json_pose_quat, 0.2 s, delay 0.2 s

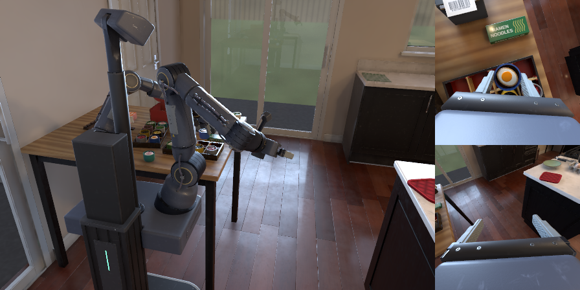R 93 -513 277, 74 -46 -50, -53 -85 0, 110. L 572 -114 110, 40 -16 -90, -37 -93 0, 57. Base. Camera -914 -544 758, 88 21 -43, 24 -97 2
{"right": {"position": [0.093, -0.513, 0.277], "rotation": [0.138, 0.832, -0.238, 0.482], "gripper": 0.110}, "left": {"position": [0.572, -0.114, 0.110], "rotation": [0.042, 0.957, -0.186, 0.218], "gripper": 0.057}, "base": [0.000, 0.000, 0.000]}

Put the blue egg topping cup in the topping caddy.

{"right": {"rotation": [0.138, 0.831, -0.238, 0.483]}, "left": {"position": [0.571, -0.173, 0.098], "rotation": [0.056, 0.941, -0.256, 0.215], "gripper": 0.052}}
